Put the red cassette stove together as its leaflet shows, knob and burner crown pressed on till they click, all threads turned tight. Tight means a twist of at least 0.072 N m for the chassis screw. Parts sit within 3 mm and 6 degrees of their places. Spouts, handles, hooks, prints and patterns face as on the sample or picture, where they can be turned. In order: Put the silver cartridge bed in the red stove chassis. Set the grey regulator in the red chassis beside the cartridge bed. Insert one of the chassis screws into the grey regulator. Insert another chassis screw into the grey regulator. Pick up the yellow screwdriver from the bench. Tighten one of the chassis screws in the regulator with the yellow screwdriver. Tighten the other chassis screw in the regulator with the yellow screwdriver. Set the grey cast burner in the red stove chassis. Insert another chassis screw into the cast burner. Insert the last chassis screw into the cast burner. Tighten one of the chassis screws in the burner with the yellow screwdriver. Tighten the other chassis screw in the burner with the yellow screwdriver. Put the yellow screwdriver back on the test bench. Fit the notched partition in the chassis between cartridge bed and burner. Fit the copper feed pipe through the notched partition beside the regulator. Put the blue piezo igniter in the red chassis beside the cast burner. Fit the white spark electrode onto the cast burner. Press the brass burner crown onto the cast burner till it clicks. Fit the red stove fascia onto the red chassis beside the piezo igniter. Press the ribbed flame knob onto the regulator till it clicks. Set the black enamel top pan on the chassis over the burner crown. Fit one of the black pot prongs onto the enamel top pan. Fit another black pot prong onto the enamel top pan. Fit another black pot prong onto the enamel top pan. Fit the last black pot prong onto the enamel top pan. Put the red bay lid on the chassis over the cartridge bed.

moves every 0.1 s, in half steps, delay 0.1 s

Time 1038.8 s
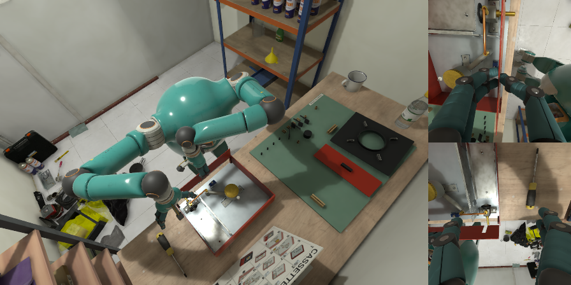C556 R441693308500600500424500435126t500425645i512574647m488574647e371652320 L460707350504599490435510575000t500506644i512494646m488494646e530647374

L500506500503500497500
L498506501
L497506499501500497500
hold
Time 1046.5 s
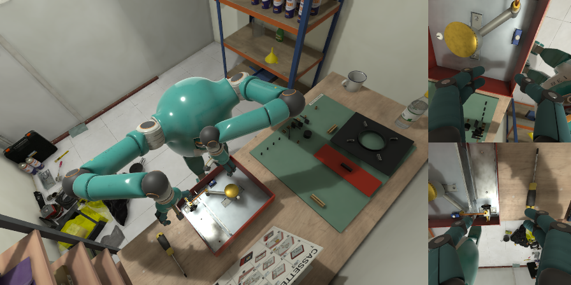C556 R441693308500600500424500435085t500445646i512548647m488547647e371652320 L489711358511599499421509561052t500535646i512466646m488466647e552648384

Rt500508500i500489500m500489500 L601498532510480497500
Rt500509500i500488500m500488500 L602498534510478497500e570504568
Rt500509500i500488500m500488500 L600500537510478497500e563502572
Rt500509500i500488500m500488500 L599504539508478498500e561508577
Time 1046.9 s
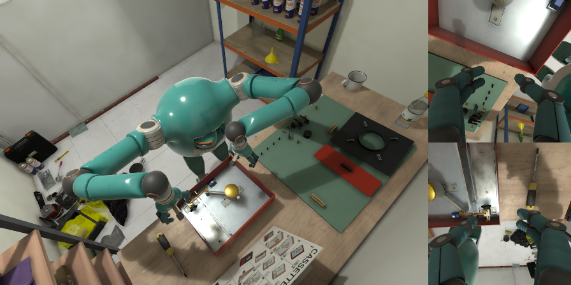C556 R441693308500600500424500435064t500454646i512536647m488535647e371652320 L508711365512599507414507550052t500535646i512466646m488466647e565650395

Rt500509500i500488500m500487500 L599504539508480498500e557516578
Rt500511500i500489500m500489500 L598508542510480499500e552516582
Rt500512500i500494500m500494500 L598508544510478499500
Rt500513500i500496500m500496500 L597510546508478499500
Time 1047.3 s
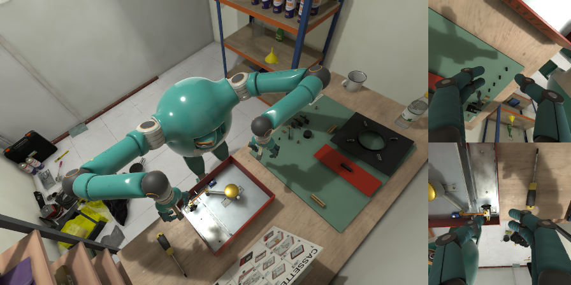C556 R441693308500600500424500435039t500466646i512522647m488522647e371652320 L530712374511598515407505536052t500535646i512466646m488466647e578652413

L595514547508480499500
Rt500510496i500491497m500491497 L595514547508480499500
Rt500504500i500499500m500500499 L594516549510478499500
Rt500509497i500494498m500495498 L593520554508478499500e510514583
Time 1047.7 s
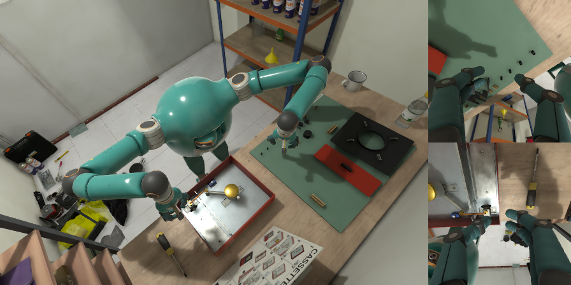C556 R441693308500600500424500435020t500479644i512516646m488516646e371652320 L551715385507597523402503520052t500535646i512466646m488466647e585657433

Rt500515495i500490497m500490497 L594520556508480499500e504512578
Rt500499501i500503501m500503501 L594522556508480499500e501512573
L589524555509478501500e498512566
L583524555507480502500e495510556
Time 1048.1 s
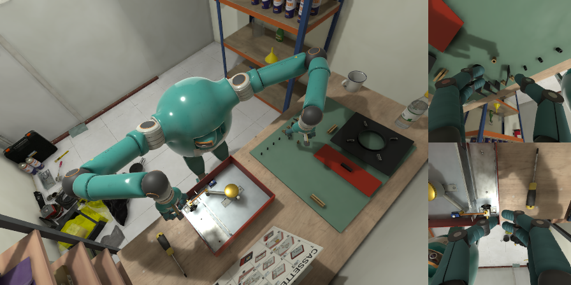C556 R441693308500600500424500435015t500483644i512516646m488516646e371652320 L574720399501595530400501502052t500535646i512466646m488466647e586661454

L573522550507484502500
L554516537504488501500
L532510521504492499500
L513504508
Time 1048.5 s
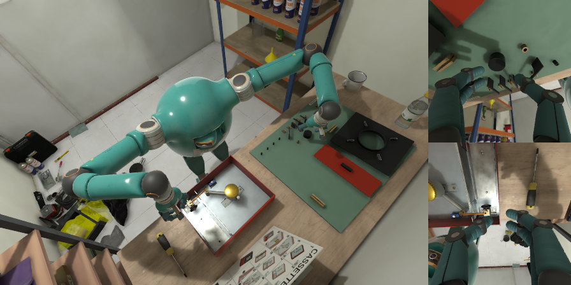C556 R441693308500600500424500435022t500480646i512519647m488519646e371652320 L586724407497594534400499493052t500535646i512466646m488466647e586662461

hold
L500500500
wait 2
L497514499
L495530497
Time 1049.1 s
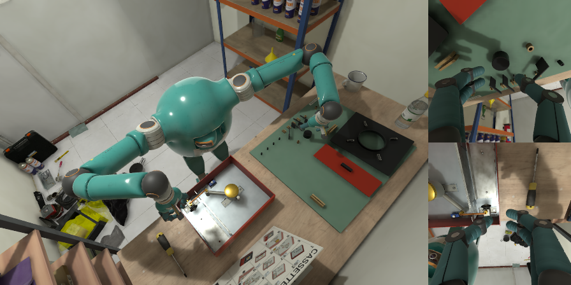C556 R441693308500600500424500435022t500480646i512519647m488519646e371652320 L587724407497594534400500492052t500535646i512466646m488466647e586662462

L497540499
L497542499
L497532499
L500518500
